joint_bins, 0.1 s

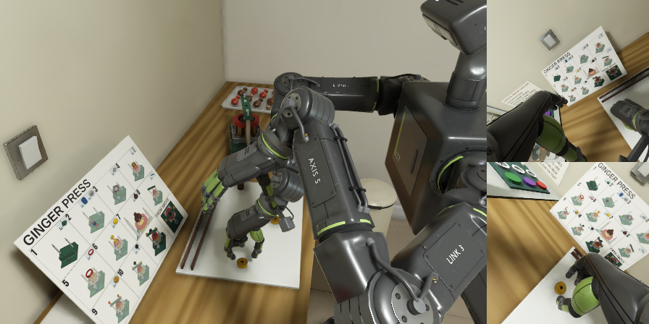R joints 92 3 -113 98 49 -68 100, 459 88 54, 0 1 -100, 98 18 0, 24, tips 15 20 124, 16 74 125, 6 44 74, -10 40 66, -21 39 60. L joints 89 51 -58 121 71 -102 62, 449 197 307, 0 0 -100, -100 0 0, 96, tips 15 12 123, 21 -106 124, 4 -106 125, -13 -107 122, -28 -104 102. Torso joints 441. Base. Camera 385 726 736, 9 -84 -54, -99 -11 -1

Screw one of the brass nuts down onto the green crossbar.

126 125 130 124 130 119 136 62 128 128 128 128 128 128 128 128 128 128 128 128 128 128 128 128 128 128 128 128 128 128 255 128 128 128 128 128 128 128 128 128 128 128 128 128 128 128 128 128 128 128
